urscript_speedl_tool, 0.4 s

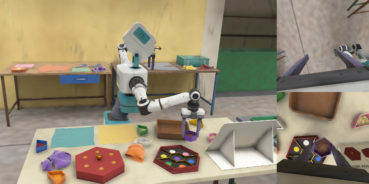R 340 694 1373, 0 100 0, 100 0 2, 76. L 144 521 2494, 0 100 0, 21 0 -98, 128. Base. Camera 1606, 1 30 95, 100 -4 0

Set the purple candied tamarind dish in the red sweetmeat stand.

speedl(in_tool([-0.147, -0.119, 0.002, 0.01, -0.01, 0.44]), a=5) # right
rq_move(112) # right
speedl(in_tool([0.000, 0.000, 0.000, 0.00, 0.00, 0.00]), a=5) # left
rq_move(0) # left
set_base([0.000, 0.000, 0.000])
